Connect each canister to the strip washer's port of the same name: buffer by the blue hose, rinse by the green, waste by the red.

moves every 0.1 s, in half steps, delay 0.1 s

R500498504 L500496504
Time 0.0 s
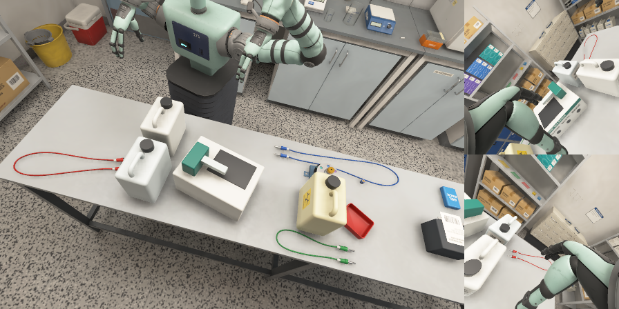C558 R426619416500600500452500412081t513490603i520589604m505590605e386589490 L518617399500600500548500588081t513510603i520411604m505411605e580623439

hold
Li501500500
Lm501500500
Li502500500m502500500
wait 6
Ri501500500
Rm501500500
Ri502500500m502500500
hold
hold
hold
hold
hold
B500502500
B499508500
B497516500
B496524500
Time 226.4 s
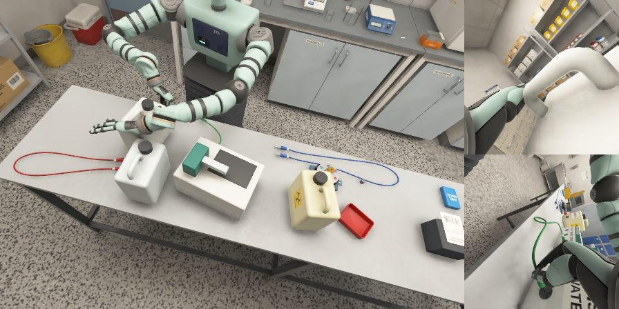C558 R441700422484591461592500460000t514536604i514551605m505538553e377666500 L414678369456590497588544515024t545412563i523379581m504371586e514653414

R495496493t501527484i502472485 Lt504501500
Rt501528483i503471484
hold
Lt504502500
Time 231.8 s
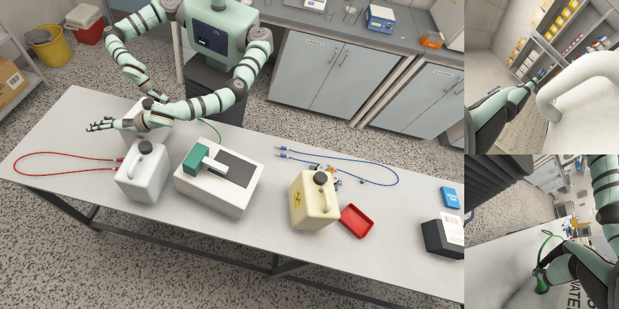C558 R439700420498591458600500496000t515540603i513552605m505538553e378667499 L413674368455589494588546515026t549413562i523379581m504371586e514652414

hold
R503494506 Lt498499500
hold
R502496502500500500500 Lt500500501
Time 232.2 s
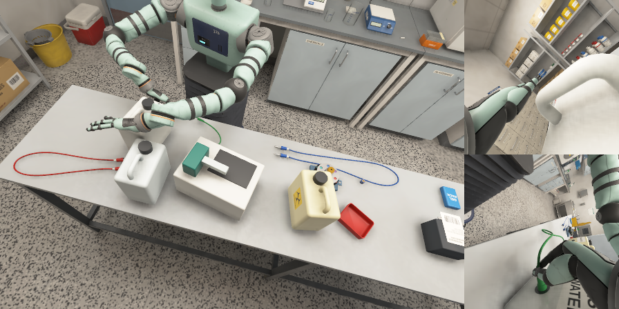C558 R439700420498591458600500496000t515540602i513552605m505538553e379667498 L413674368455589494588546515025t547413562i523379581m504371586e513652414

Lt501500500
R502496504
hold
Lt501500500
R502496502
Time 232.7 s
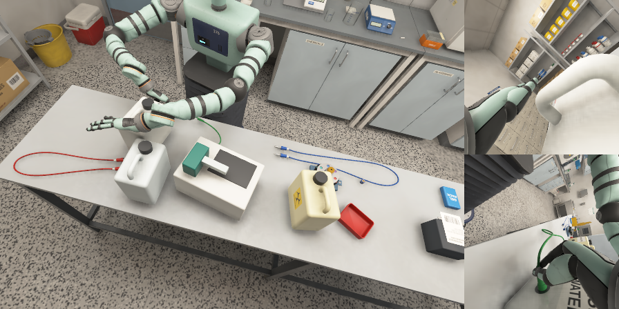C558 R438701419498591458600501496000t515540602i513552605m505538553e379667498 L413674368455589494588546515025t548413562i523379581m504371586e513652414

Lt499500500
Lt498499500
Lt497499500
Rt501523486i506471485 L504490504t496499500
Rt499509495i503483493m500500502 L504470502t499500500
Rt498485502i501503500m500499504 L510452501t501501500
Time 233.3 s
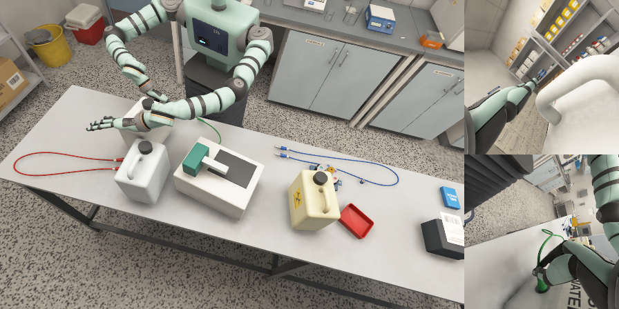C558 R438701419498591458600500496000t515540602i513552605m505538553e379667498 L413673368455589494588546515024t545412562i523379581m504371586e513651414

Rt497472502i500515500m500499508 L524444499500498500500
Rt497470502i500518500m500499507 L543446495500496500500
L564462489500494500500t501500500
R504494504t500492500i500505500m500500503 L580476485500494500500
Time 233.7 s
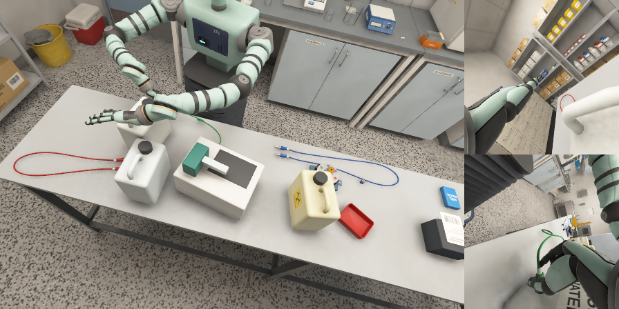C558 R439700419498591458600500496019t513518605i513563605m505536560e379667498 L418663367455589493588546516025t546413562i523379581m504371586e518646412

R507484511 L591484482500494500500
R508472517500498500500t500501500 L595486483500492500500e584494491
R508462519 L595488483502492500500e581492497
R508450519500502500500 L595490483502492500500
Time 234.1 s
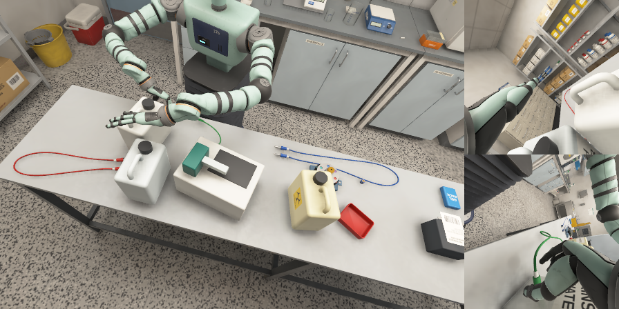C558 R439697421498591458600500497030t513510605i513569605m505536563e378665499 L437659363455589490586546521025t547413562i523379581m504371586e537645409

R508436517500508500500 L593490482500492500500
R508422517500510500500 L589490482500492500500
R508408519500514500500 L580488483500494500500
R508402519500516498500 L568490488500494498500
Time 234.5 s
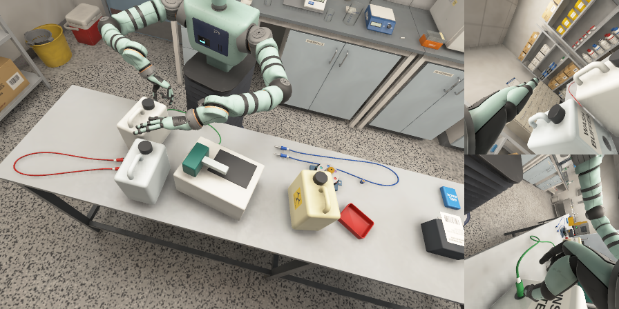C558 R441684425496591458600501492029t513510605i513569605m505536563e376656499 L457657358455589488585546527025t547413562i523379581m504371586e555644410

R508402517500516498500 L545494493
R505406511504516498500 L525494497
R496416496510514497500
R491428477519512496500 L502498502
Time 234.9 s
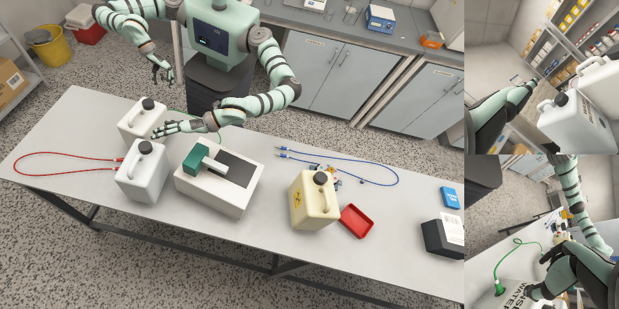C558 R443663428491591460598500479029t513510605i513569605m505536563e375641499 L468656355456589487584546529025t547413562i523379581m504371586e562644412

R485438456525508493500
R484448446529506491500
R484454450527508491500
R485462458523506493500
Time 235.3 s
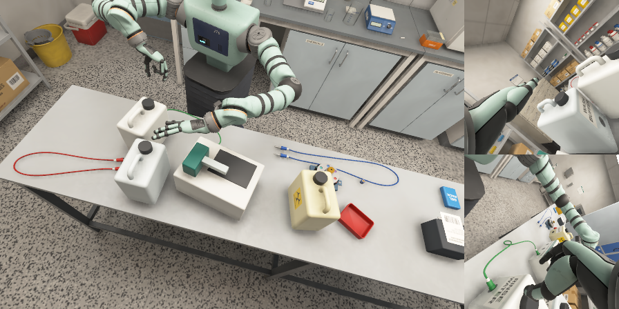C558 R440649419494597478596500473029t513510605i513569605m505536563e383630491 L469656355456589487584545529025t547413562i523379581m504371586e562644412

R489474471515504496500
R494484485508502499500
R496492498
hold
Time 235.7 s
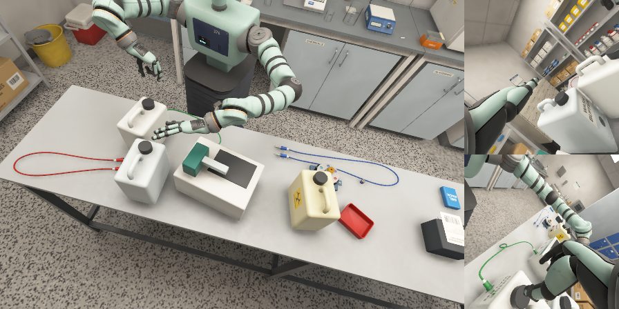C558 R438644412498600492595500470029t513510605i513569605m505536563e392626484 L469656355456589487584546529025t547413562i523379581m504371586e562644412

L498496504
hold
hold
hold
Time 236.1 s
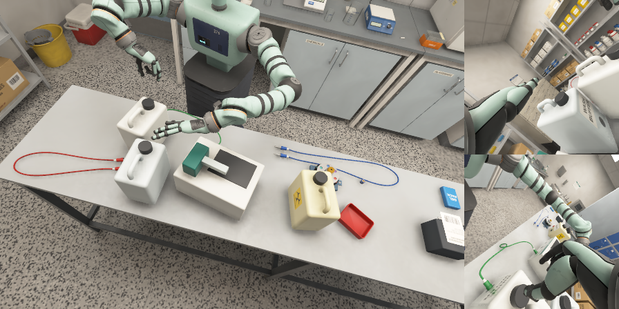C558 R437644412497600492595500470029t513510605i513569605m505536563e392626484 L469656355456589487584545529025t547413562i523379581m504371586e562644412

L498498502
R498496504 L496498502
hold
L498496502500498500500
hold
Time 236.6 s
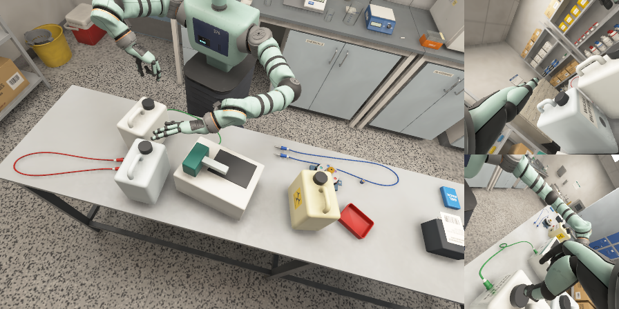C558 R437643412497600492595500469029t513510605i513569605m505536563e392625484 L468657355456589487584545529025t547413562i523379581m504371586e562644412

L500496504
hold
Rt500496501i501505501m499500507
Rt500489501i503512501m499509525
Rt500483499i505517499m499532539
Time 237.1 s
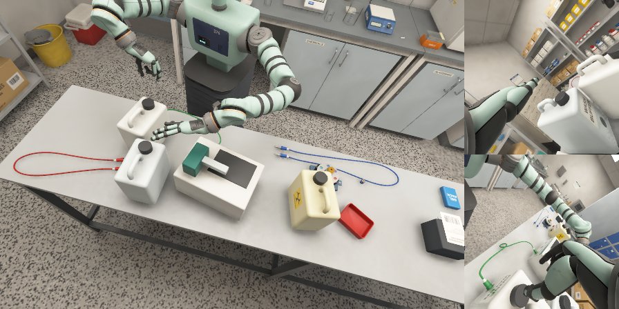C558 R437643412497600491595500469031t513509605i513570606m505536564e392625484 L468657355456589487584546530025t547413562i523379581m504371586e562644412

Rt500484498i506515498m501551534
Rt500489498m501541517
Rm501527503
hold
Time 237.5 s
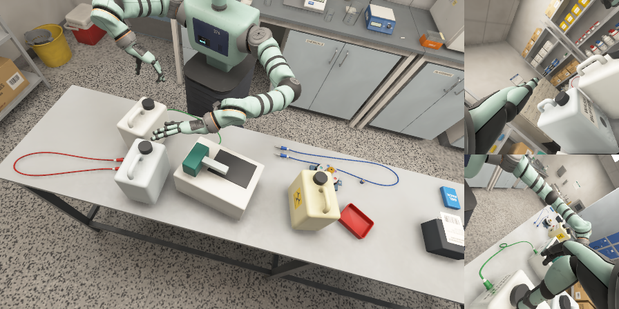C558 R437643412497600492595500469080t513492604i519588604m505579606e392625484 L468657355456589487584546530025t547413562i523379581m504371586e562644412

hold
hold
R492504485492502503500t500509501i500495501m500494500
R482510464483504506500t500514501i500490501m500489500
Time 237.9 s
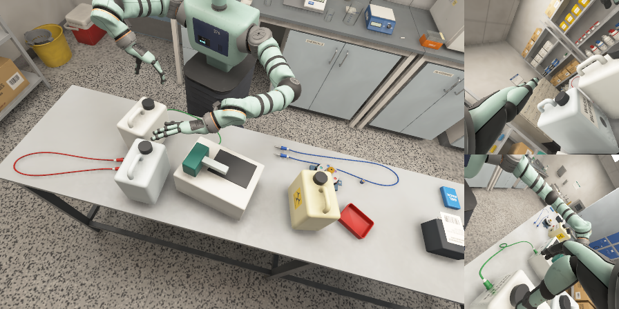C558 R437643412497600492595500469081t513490603i520589604m505589605e392625484 L468657355456589487584546530025t547413562i523379581m504371586e562644412

R474516447477506507500t500515501i500487501m500488500
R469520434471508509500t500512500i500488500m500488500
R468522430469508510500t500505500i500489500m500488500
R470524432471506511500t500505500i500496500m500495500
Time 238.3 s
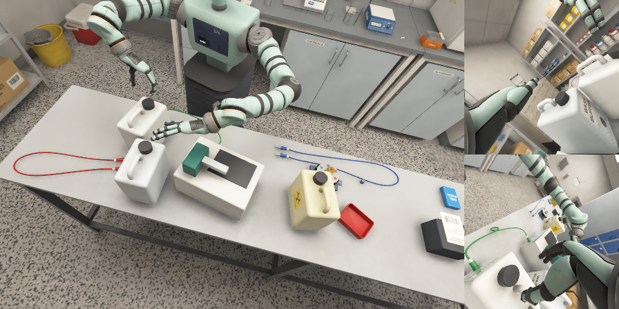C558 R432647400491597476594500465058t513505605i520576606m505577605e394629482 L468657355457589487584545530025t547413562i523379581m504371586e562644412

R476534447475506509500i500496500m500495500
R482540464481504508500t501513499i500496500m500495499
R490544483489502505500t500501500i500499500m500498500e498526498
R494546495t500510499i500494499m500494499
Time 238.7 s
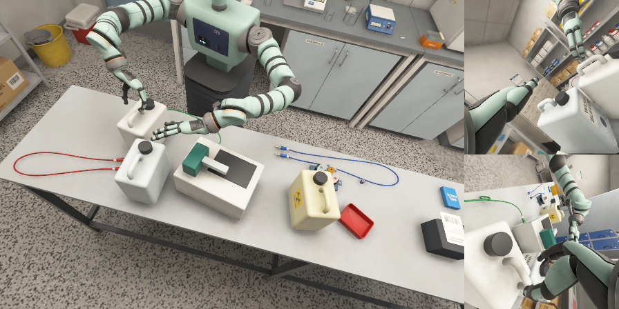C558 R426655386484590460592500462044t513512605i520569606m505568605e396636479 L468657354456589487584546530025t547413562i523379581m504371586e562644412

R498542502t499496500i500500499m500501500
R500532504498500500500t500496500i500501500
R500520504
R500510504t500497500
